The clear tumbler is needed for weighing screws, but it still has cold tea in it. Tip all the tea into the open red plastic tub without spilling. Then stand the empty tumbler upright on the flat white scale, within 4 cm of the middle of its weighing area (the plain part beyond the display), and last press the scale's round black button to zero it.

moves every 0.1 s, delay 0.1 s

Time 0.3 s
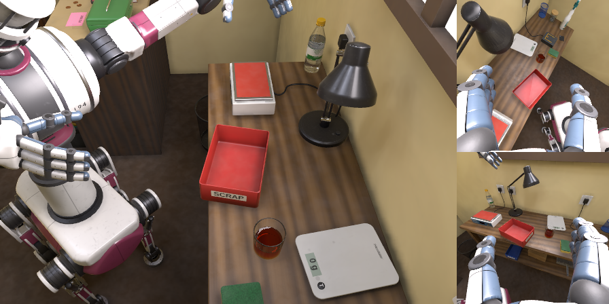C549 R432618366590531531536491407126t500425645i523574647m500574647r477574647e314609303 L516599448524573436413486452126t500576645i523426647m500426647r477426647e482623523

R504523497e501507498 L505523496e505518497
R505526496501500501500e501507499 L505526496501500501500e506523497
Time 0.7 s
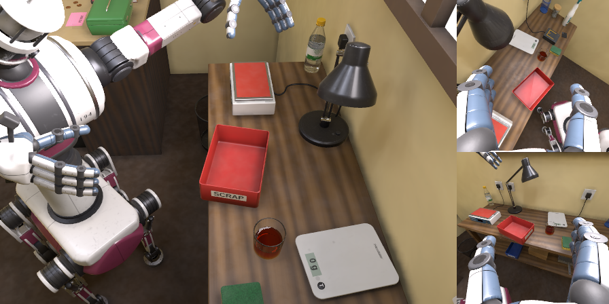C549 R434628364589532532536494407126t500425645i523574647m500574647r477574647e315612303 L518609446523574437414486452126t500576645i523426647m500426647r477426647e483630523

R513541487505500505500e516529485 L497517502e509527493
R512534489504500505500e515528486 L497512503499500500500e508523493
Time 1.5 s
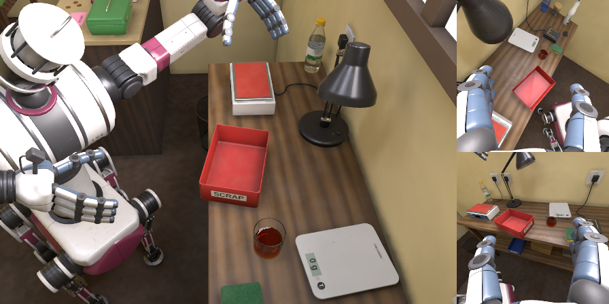C549 R438642360587536534536501407126t500425645i523574647m500574647r477574647e321623297 L516614448524573436413486452126t500576645i523426647m500426647r477426647e487641519

L499504494502500499500
L498507488505501498500
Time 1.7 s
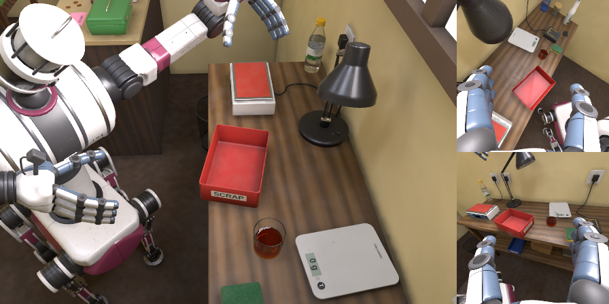C549 R438642360587536534536501407126t500425645i523574647m500574647r477574647e321623297 L516614447524573437413487452126t500576645i523426647m500426647r477426647e487641519

L497513478509501497500
L496519471512501496500
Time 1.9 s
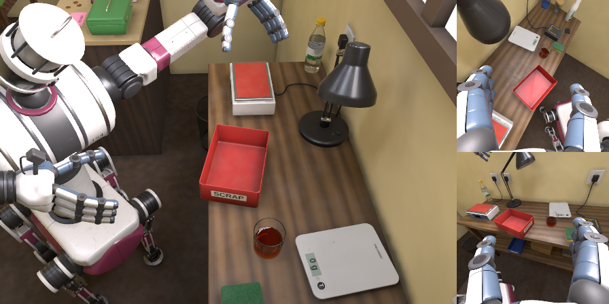C549 R438642360587536534536501407126t500425645i523574647m500574647r477574647e321623297 L516616444525576440413490452126t500576645i523426647m500426647r477426647e488640519

L496526465513501496500
L496530462513501496500
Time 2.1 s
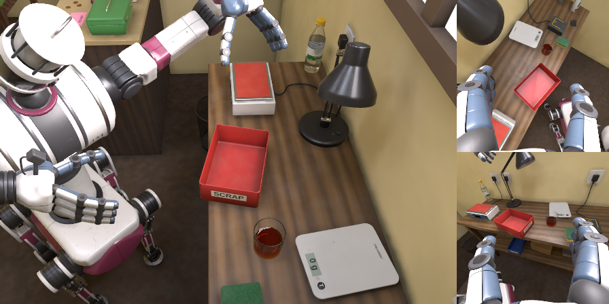C549 R438642360587536534536501407126t500425645i523574647m500574647r477574647e321623297 L515619439527579445413496452126t500576645i523426647m500426647r477426647e489638517

L497534462511501496500
L498535463509502496500
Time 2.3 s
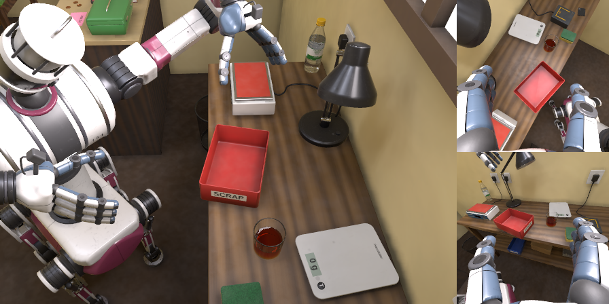C549 R438642360587536534536501407126t500425645i523574647m500574647r477574647e321623297 L514628430529584455412505452126t500576645i523426647m500426647r477426647e490634514

L499537465507503497500
L499538466504503497500
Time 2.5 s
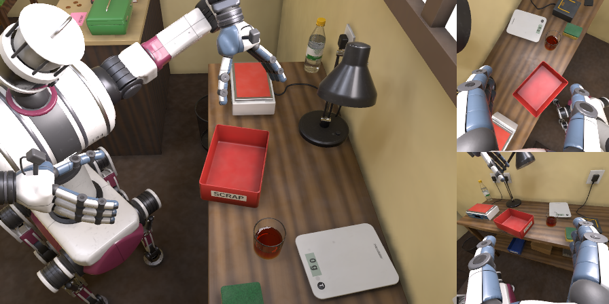C549 R438642360587536534536501407126t500425645i523574647m500574647r477574647e321623297 L514635422531586460412511454126t500576645i523426647m500426647r477426647e492632511

L500539467501502498500
L501539468500503498500
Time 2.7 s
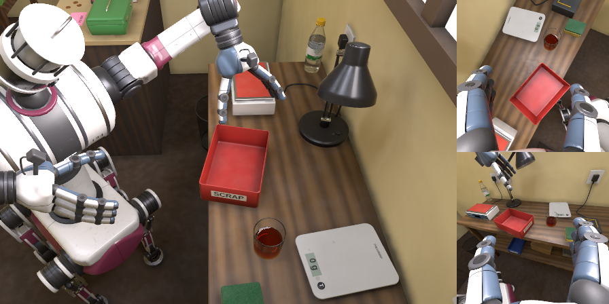C549 R438642360587536534536501407126t500425645i523574647m500574647r477574647e321623297 L514644415532587462411514456126t500576645i523426647m500426647r477426647e493630508

L502540468497503499500
L503541468495503499500
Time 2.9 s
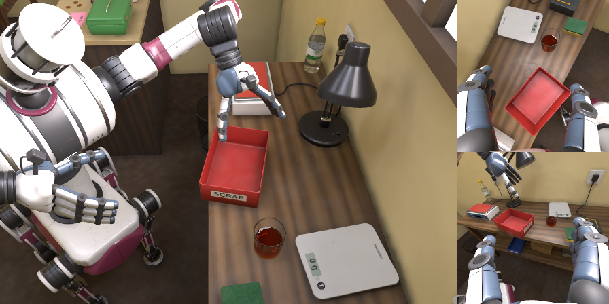C549 R438642360587536534536501407126t500425645i523574647m500574647r477574647e321623297 L514652408532586462410515458126t500576645i523426647m500426647r477426647e495630505

L504541470492503499500
L504540470490503499500
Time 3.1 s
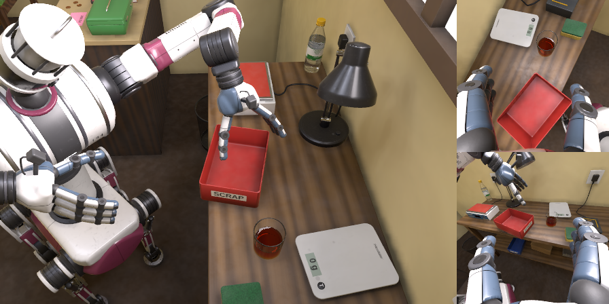C549 R438642360587536534536501407126t500425645i523574647m500574647r477574647e321623297 L515661401532585458410514460126t500576645i523426647m500426647r477426647e497631503

L505540470487504500500
L506539471484504501500
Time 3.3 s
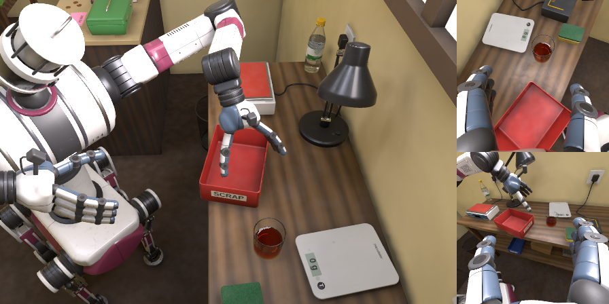C549 R438642360587536534536501407126t500425645i523574647m500574647r477574647e321623297 L515669394531581451409511461126t500576645i523426647m500426647r477426647e498634502

L507534475483503501500
L507527479484502500500
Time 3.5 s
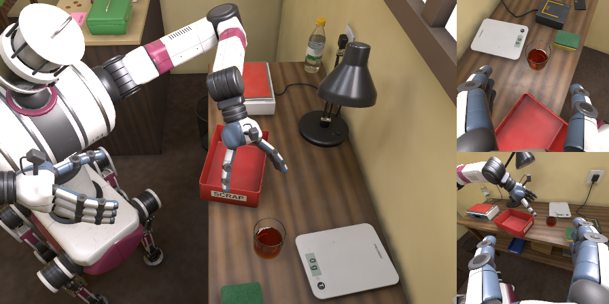C549 R438642360587536534536501407126t500425645i523574647m500574647r477574647e321623297 L517677388529576441408506462126t500576645i523426647m500426647r477426647e499637501

L505519485487502500500
L503512491491501500500
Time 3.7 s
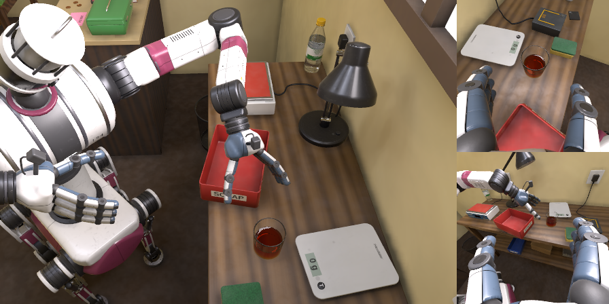C549 R438642360587536534536501407126t500425645i523574647m500574647r477574647e321623297 L518681384528571435407503463126t500576645i523426647m500426647r477426647e500641502

L502505496495500500500
hold
